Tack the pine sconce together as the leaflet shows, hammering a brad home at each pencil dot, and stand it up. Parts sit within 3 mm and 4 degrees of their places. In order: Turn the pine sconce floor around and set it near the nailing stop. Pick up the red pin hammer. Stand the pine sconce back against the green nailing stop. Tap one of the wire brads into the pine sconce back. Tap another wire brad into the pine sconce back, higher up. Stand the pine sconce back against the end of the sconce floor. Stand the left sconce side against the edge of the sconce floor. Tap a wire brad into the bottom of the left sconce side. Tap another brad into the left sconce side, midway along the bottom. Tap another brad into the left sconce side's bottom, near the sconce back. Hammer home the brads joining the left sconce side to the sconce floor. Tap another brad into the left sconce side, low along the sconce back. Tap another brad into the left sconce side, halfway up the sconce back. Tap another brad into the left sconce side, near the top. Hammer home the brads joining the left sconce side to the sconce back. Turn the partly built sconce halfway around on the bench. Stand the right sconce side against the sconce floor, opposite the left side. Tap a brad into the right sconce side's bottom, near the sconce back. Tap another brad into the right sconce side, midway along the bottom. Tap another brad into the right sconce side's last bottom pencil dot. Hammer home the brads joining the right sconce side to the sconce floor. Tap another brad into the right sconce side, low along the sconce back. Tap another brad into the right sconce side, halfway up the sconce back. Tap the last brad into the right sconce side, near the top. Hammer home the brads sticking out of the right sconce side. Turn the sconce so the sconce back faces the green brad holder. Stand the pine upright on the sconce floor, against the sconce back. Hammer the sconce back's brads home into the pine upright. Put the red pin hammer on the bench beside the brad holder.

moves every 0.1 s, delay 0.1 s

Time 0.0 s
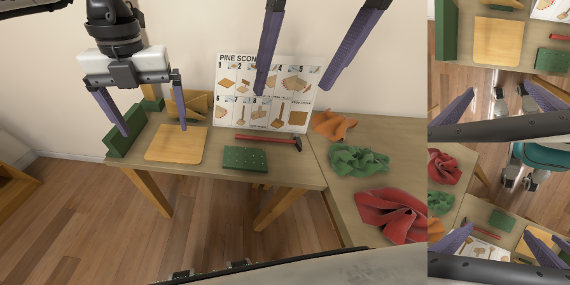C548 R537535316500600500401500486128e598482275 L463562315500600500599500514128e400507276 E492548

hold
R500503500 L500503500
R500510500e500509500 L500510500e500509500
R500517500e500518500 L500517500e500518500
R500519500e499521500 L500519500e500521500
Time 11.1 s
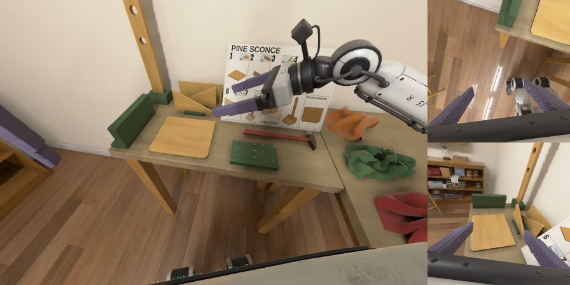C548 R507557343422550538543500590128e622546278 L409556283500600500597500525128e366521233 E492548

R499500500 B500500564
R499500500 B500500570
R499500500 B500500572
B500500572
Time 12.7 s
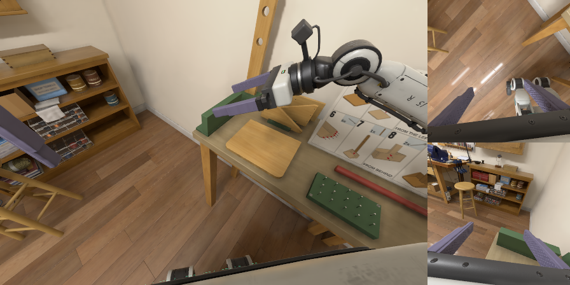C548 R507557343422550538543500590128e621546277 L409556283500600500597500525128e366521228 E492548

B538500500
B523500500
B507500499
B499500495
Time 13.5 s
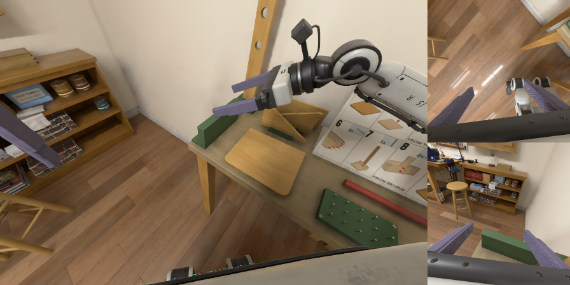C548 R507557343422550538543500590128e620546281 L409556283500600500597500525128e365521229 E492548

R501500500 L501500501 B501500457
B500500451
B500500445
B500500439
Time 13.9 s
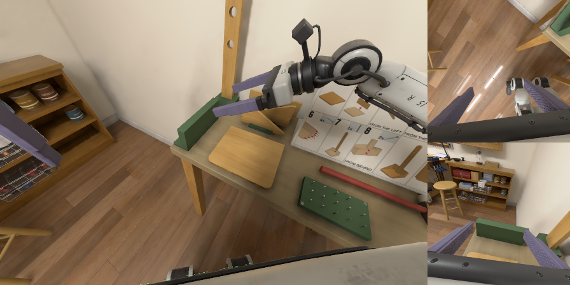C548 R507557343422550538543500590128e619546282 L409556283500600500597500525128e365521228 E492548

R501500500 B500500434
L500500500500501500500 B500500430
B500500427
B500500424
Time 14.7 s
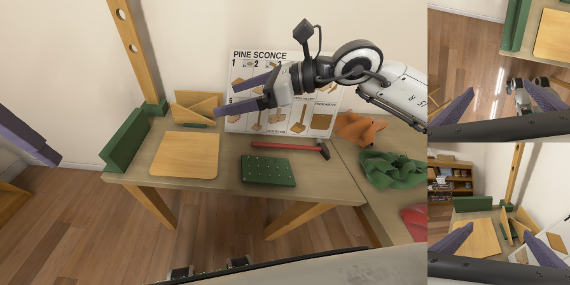C548 R507557343422550538543500590128e619546283 L409556283500600500597500524128e365521227 E492548

R500500500 B500500420
B500500421
B500500423
B500500426
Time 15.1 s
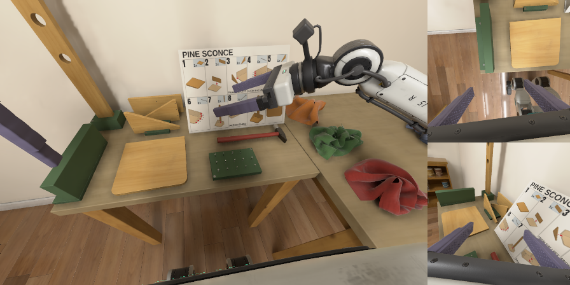C548 R507557343422550538543500590128e619546283 L409556283500600500597500524128e365521227 E492548

B500500430
B500500434
B500500439
B500500445
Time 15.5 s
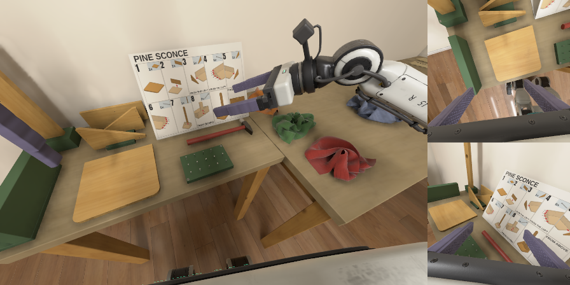C548 R507557343422550538543500590128e619546282 L409556283500600500597500524128e365521228 E492548

R499500500 B500500451
B500500457
B500500464
B500500471
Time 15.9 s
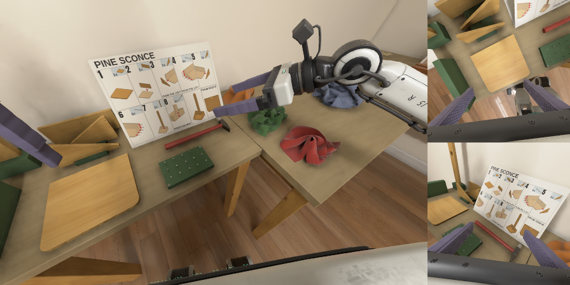C548 R507557343422550538543500590128e620546281 L409556283500600500597500524128e365521229 E492548

R499500500 B500500478
L499500499500499500500 B500500486
R499500500 B500500494
hold
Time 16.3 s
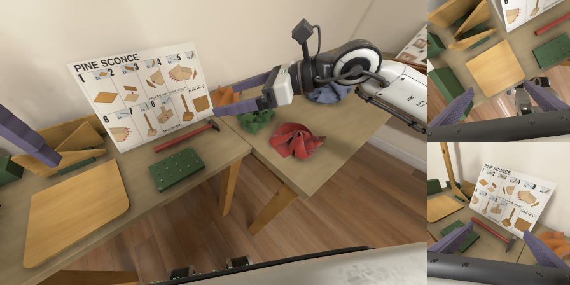C548 R507557343422550538543500590128e620546280 L409556283500600500597500525128e365521231 E492548

hold
hold
E501500
E514502
E541506
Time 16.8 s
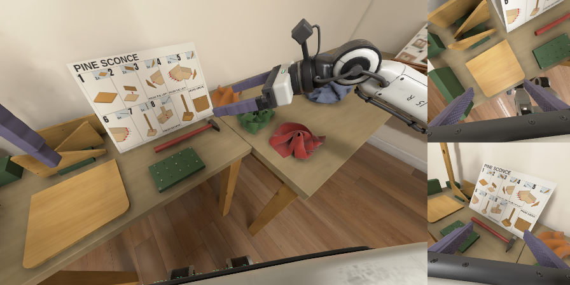C548 R507557343422550538543500590128e621546280 L409556283500600500597500525128e365521231 E492548

E572511
E591513
E591513
E569510
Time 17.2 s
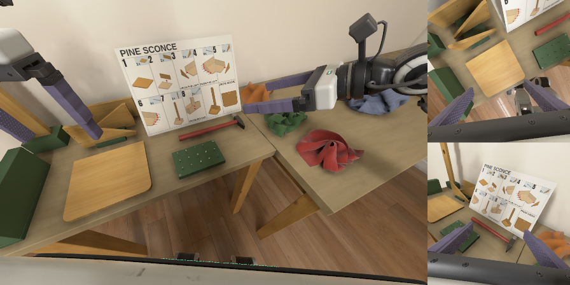C550 R535556338434550556564500577128e629545249 L425555304500600500600500500128e370520265 E506550

hold
hold
hold
hold
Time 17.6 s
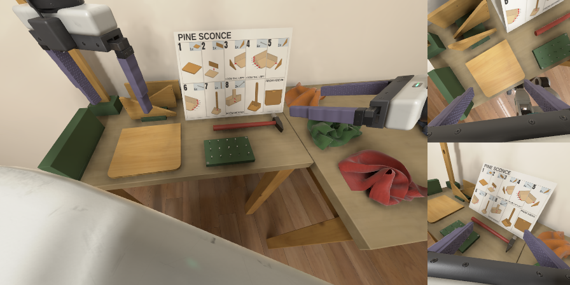C552 R559556327449550570580500559128e630545218 L445554320500600500597500477128e382520294 E520552

hold
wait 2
L499522502500481500500
L497543504500462500500
L496551505500456499500
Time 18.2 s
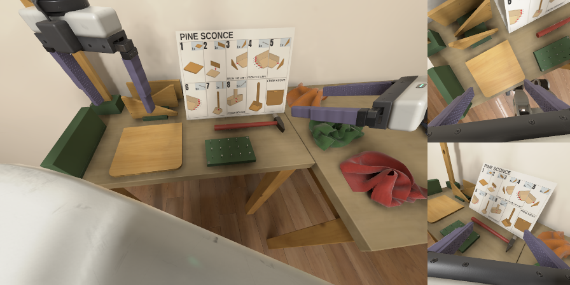C552 R560556327449550570581500559128e630545218 L445558320499600500599501488128e381521294 E520552

L497549505500456499500
L498547505500460500500
L498544504501467500500
L498540502501481500500
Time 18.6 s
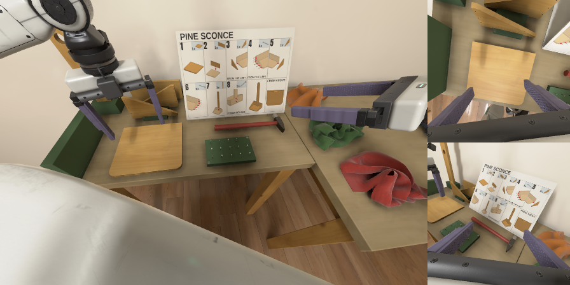C552 R560556327449550570581500559128e630545218 L443580323500600499586501551128e377528291 E520552

L499533501500493499500
L500519500
hold
L500500500501500500500
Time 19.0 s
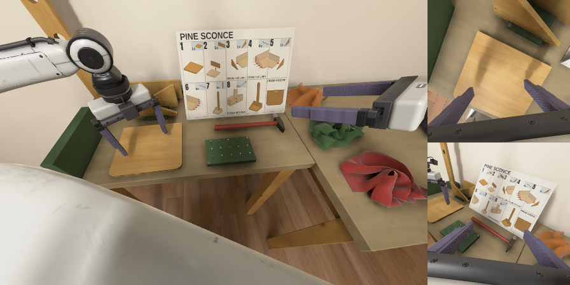C552 R560556327449550570581500559128e630545218 L443594323500600499575500566128e376531289 E520552

hold
hold
L500506500
L501512500
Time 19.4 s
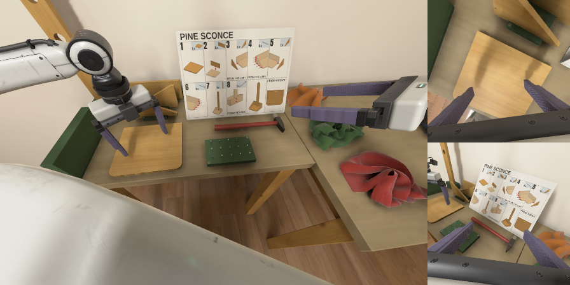C552 R560556327449550570581500559128e630545218 L443595323500600500575500566128e376531289 E520552

L501512500
L500510500
L500509500
L500507500
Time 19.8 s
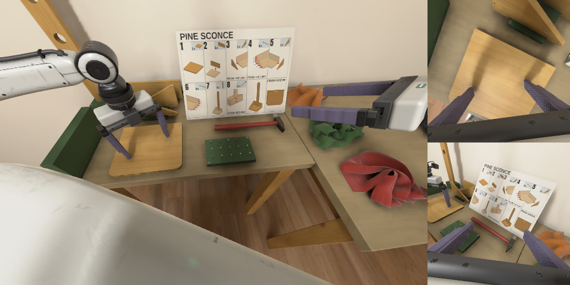C552 R560556327449550570581500559128e630545218 L443599323500600500575500566128e376532289 E520552

hold
L500503500
hold
hold
L490507493
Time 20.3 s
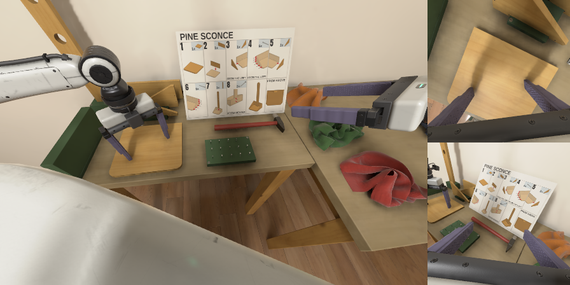C552 R560556327449550570581500559128e630545218 L443601323500600500575500566128e376533289 E520552

L481511486500502500500
L484511488500514500500
L492512495500527500500
L497512498500533500500
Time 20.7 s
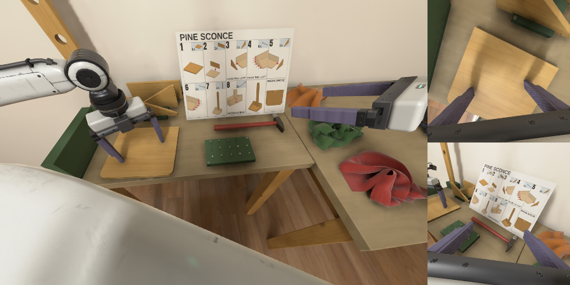C552 R560556327449550570581500559128e630545218 L438601320500600500583500555127e372534284 E520552

L498512499500535500500
L499512499500536500500
L499512499500537500500
L499512498500538500500
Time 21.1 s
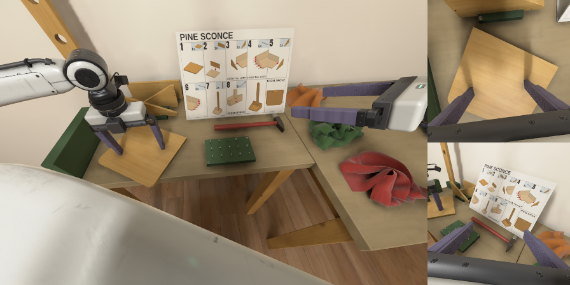C552 R560556327449550570581500559128e630545218 L438601320500600500599500510128e372534283 E520552

L498512498500538500500
L498512499500538500500
L499512499500536500500
L498512499500536500500
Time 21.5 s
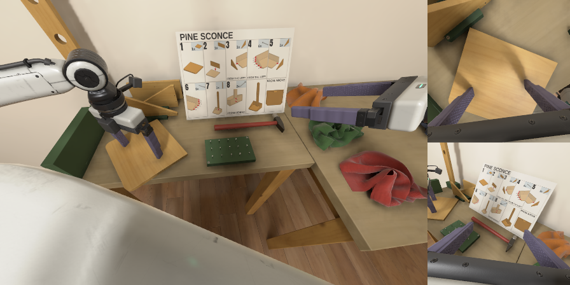C552 R560556327449550570581500559128e630545218 L438601320500600500591500459128e372534283 E520552

L498512499500536500500
L498512499499536501500
L499512499500536501500
Re501500500 L498512498500536501500e500498499
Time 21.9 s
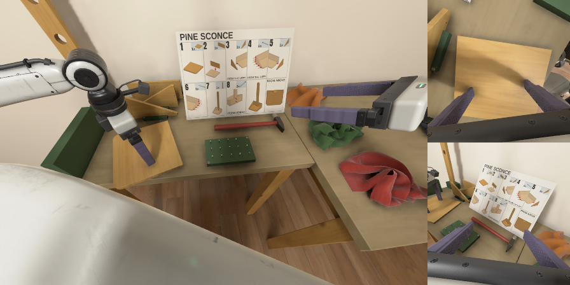C552 R560556327449550570581500559128e630545218 L438601320500600500560500420128e372534283 E520552

L498512500500535500500
L498512500500535501500
L498512498500535501500
L498512499500536500500
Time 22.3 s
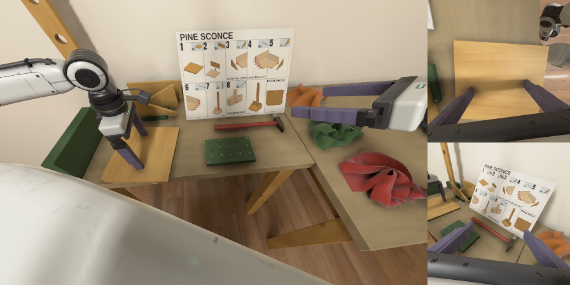C552 R560556327449550570581500559128e630545218 L438601320500600500513500401128e372533284 E520552

L498512498500536500500
L499512499500537500500
L499512499500537500500
L499512499500537500500
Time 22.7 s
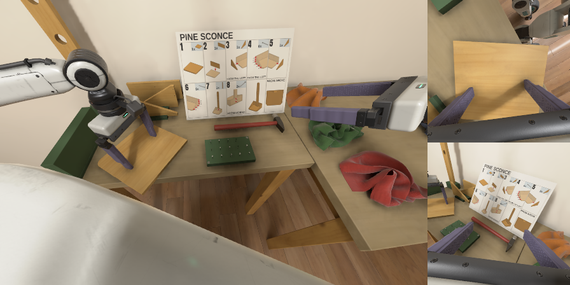C552 R560556327449550570581500559128e630545218 L438601320500600500465500406128e372534283 E520552

L499512499500538500500
L498512499500537500500
L498512499500536500500
L499512499500536500500
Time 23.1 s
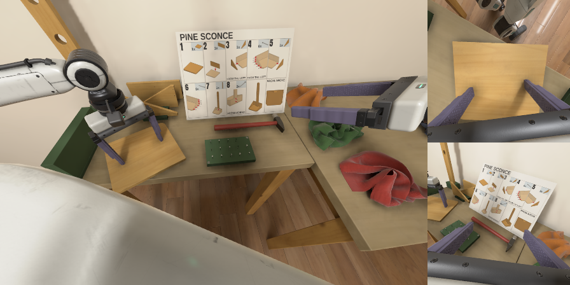C552 R560556327449550570581500559128e630545218 L438601320500600500423500436128e372534284 E520552

L499512499500537500500
L498512499500536500500
L499512498500534500500
L499512498500523500500
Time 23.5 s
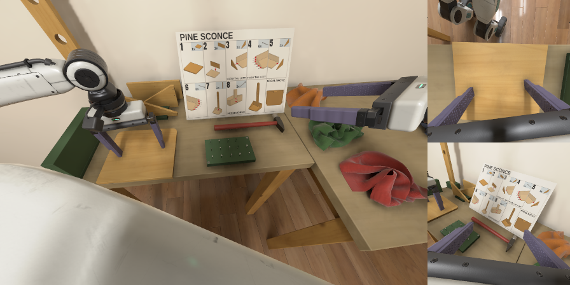C552 R560556327449550570581500559128e630545218 L438601320500600500402500480128e372534283 E520552

L499512499500510500500
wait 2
L499512499500499500500
L499512499500493500500
L499512499500487500500
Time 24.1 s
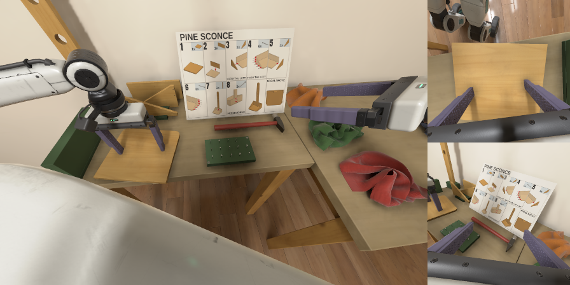C552 R560556327449550570581500559128e630545218 L438601320500600500400500491128e372534283 E520552

L497512500500487500500
L488512507499490500500
L479512514
L473512518
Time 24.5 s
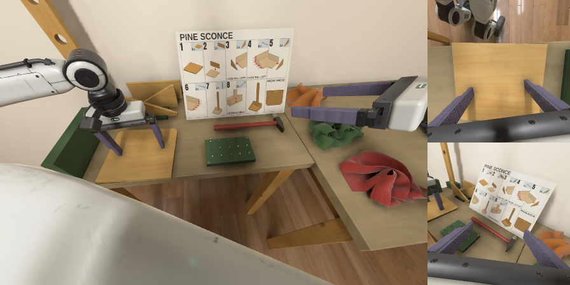C552 R560556327449550570581500559128e630545218 L437601321500600500403500477128e372534283 E520552

L473511519
L475511517
L478511512
L482511506
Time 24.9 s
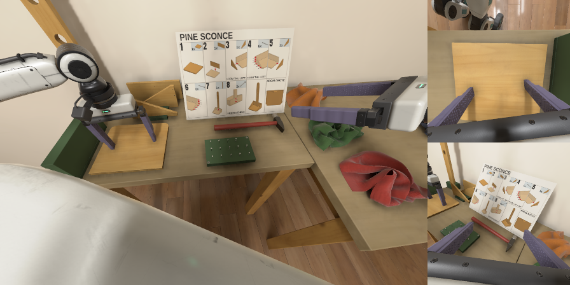C552 R560556327449550570581500559128e630545218 L427601328500600499403500475128e370534280 E520552

L485511502
L486511500
L486511499
L486511498
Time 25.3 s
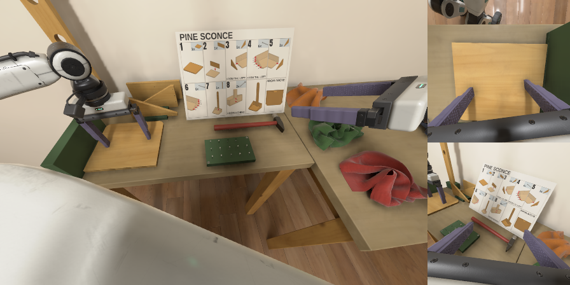C552 R560556327449550570581500559128e630545218 L422601330500600500403500475127e369534277 E520552

L485511498
L490507498500500500500
L492502498
L497493499
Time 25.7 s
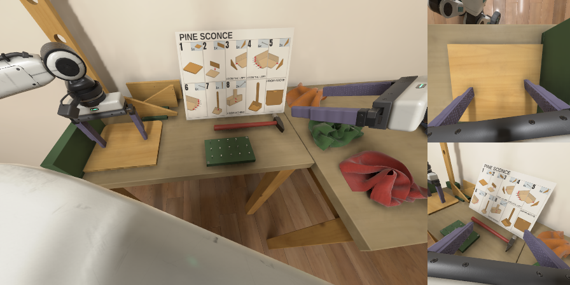C552 R560556327449550570581500559128e630545218 L420601329500600500403500474126e368534274 E520552

L503483500
L508473501
L508469501
L505480500
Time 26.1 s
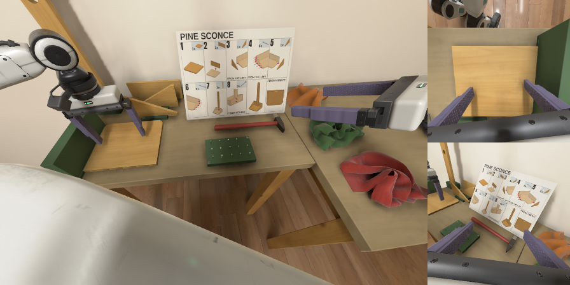C552 R560555327449550570581500559128e630545218 L421594329500600500403500474128e369534275 E520552

L502494500
hold
hold
hold
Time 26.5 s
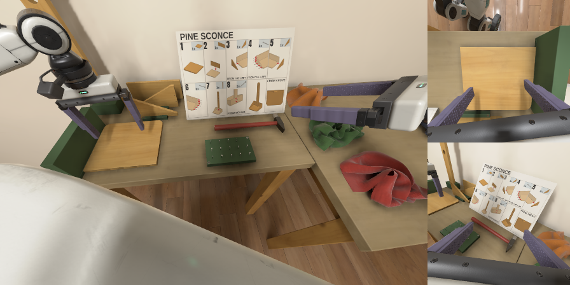C552 R560555327449550570581500559128e630545218 L422589329500600500403500474128e369533277 E520552

hold
R504523508500510500467 L502489510500487500483
R508545516500520500460 L503478519500474500466
R508552518500523500460 L504474522500470500500
R508550517500524500460 L504474522500470500500
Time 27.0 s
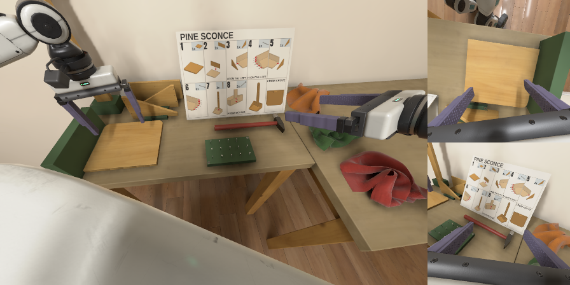C552 R562565330460550577589500546128e630547218 L423584333500600500410500456128e371533281 E520552

R508548517500523500460 L503473523500470500464e514490521
R507546518501519501460 L504471525500468500500
R505541518501513500460 L504470526500466500483
R501535518500506500500 L504471525500466500500
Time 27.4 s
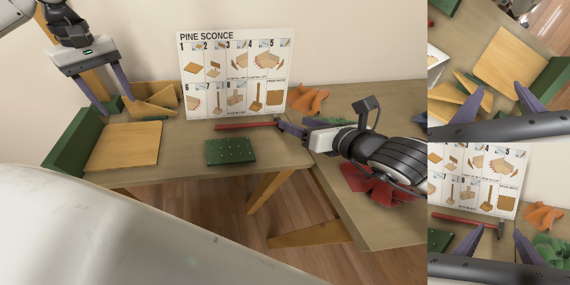C552 R565587338486550586599500516063e624563225 L424571344500600500441500419078e377529291 E520552

R499525514 L503476520500473501500
R499512507 L502488510501486501500
hold
hold
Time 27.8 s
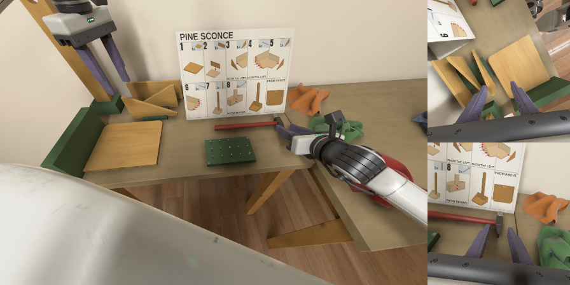C552 R565598344491550586599500510044e619570228 L426561352500600499476499403060e384525298 E520552

hold
hold
R499502504500500500497 L500500500
R498504509
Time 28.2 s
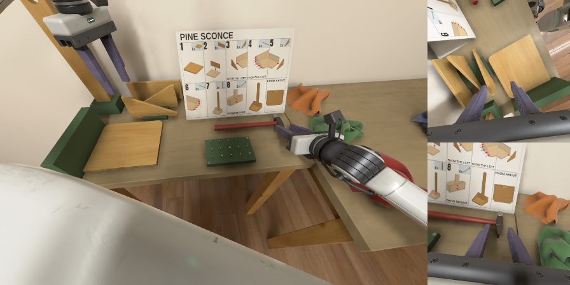C552 R565598344491550586599500510044e619570228 L426562352500600500476500403060e383525298 E520552

R497504511
R497504511
R497504509500500500497
R498504507
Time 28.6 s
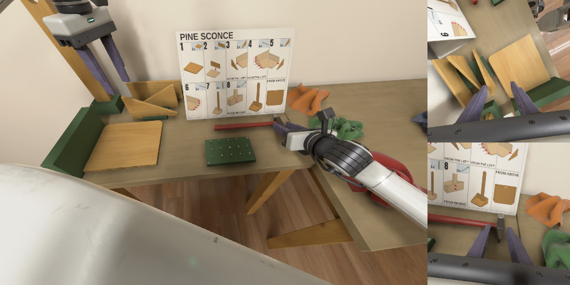C552 R564599349491550586599500510040e617571232 L426562352500600500476500403060e384525298 E520552

R500503505
R500502503
hold
hold
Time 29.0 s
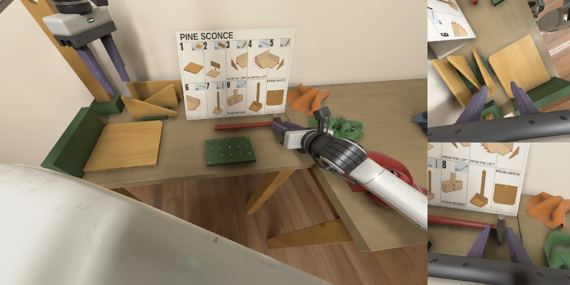C552 R563601351491550586599500510040e616572234 L426562352500600500476500403060e384525298 E520552

R500501500500500500460
hold
hold
hold
hold
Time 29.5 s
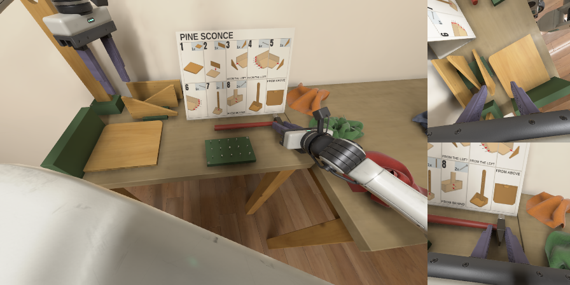C552 R563601351491550586599500510021e615572234 L426562352500600500476500403060e384525298 E520552

hold
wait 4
R499498500
R500496500
R500493500500500500500e503494503
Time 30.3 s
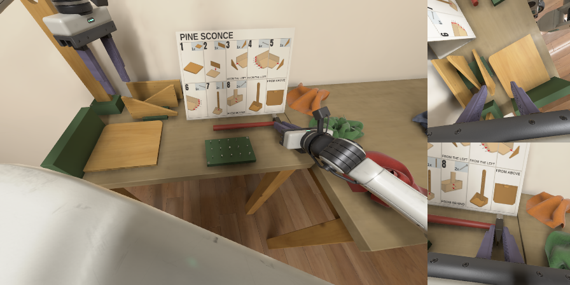C552 R563601351491550586599500510020e615572234 L426562352500600500476500403060e383525298 E520552

R500490500
R500486500
R500484500
R500490500
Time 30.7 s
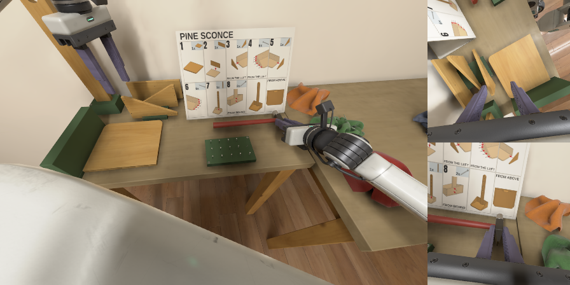C552 R563596351491550586599499510020e616570235 L426561352500600500476500403060e384525298 E520552

hold
hold
R502486485501499502500 L513506521499496494493e510496510
R504473471501498502500 L526511542499491488487
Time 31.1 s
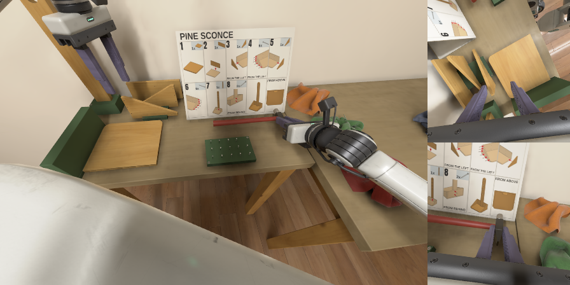C552 R563594350491550586599499511020e617569235 L427561353501600500477500403060e384525298 E520552

R503473472500496501500 L531513549499489486500
R500478479500494500500 L531513549500489486480
R493482485500487501500 L530513550500489486500
R487483490500480501500 L530512549500489486493
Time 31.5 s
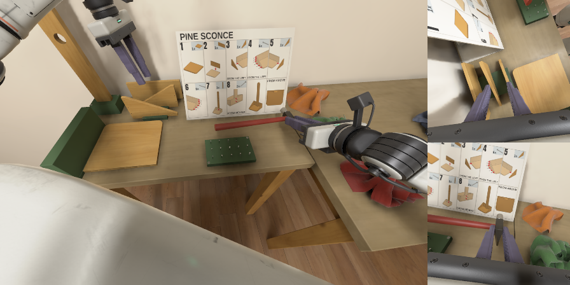C552 R564583339483550585598500519020e623562227 L440567374522598499493501400040e395525308 E520552

R485485495500477501500 L528511544501490487500
R484486498500475501500 L524511540501491489500
R484486499500475501500 L520513531501493492500
R485486499501476501500 L517517519501496495500
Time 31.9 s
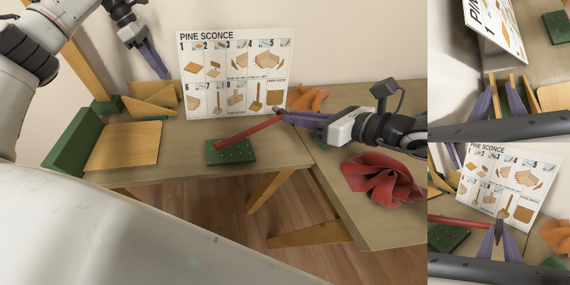C552 R557577336453551572584500554020e628552224 L451572393539592502507499400035e412527318 E520552

R484487498501475501500 L513519509501498498500
R483488499500474501500 L511525505e509506502
R486491500500480501500 L511527503
R493495501 L510527501
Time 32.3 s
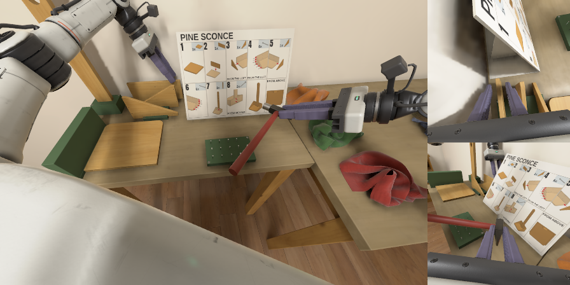C552 R550571336429550549557500582020e625552233 L457580397541591508512504401035e414530320 E520552

R498499501500499501500 L507523500496503499465
L503513498495503499500
hold
R500501502 L501505499
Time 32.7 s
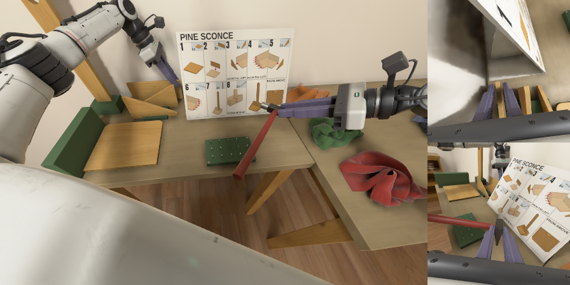C552 R549570335427549547554499584020e624552235 L459585398541591509512504401012e413533320 E520552

hold
R500501502498500501500
hold
hold
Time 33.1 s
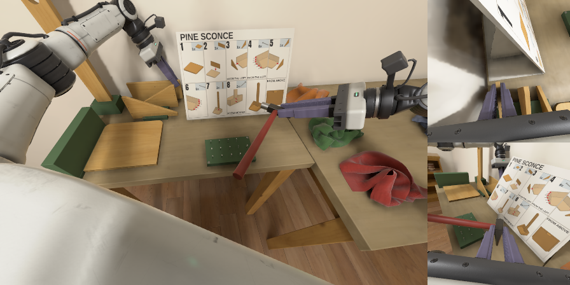C552 R549570336427550547554500584020e624552235 L459585397541591508512503401010e414533320 E520552

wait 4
R500501502
R500501503
hold
hold
hold
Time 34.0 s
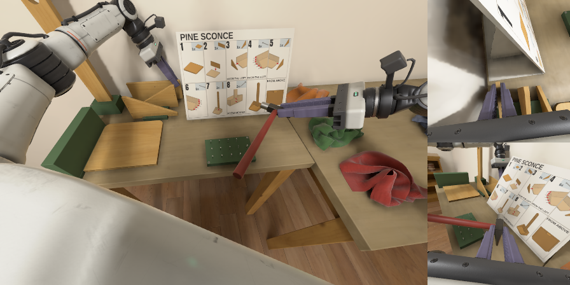C552 R549571336427550547554500584020e623552236 L459585397541591508512503401010e414533320 E520552

L500495500498502500500
L500484500499501500500
L501466499500500500500
R500499499 L500452498
L500448495
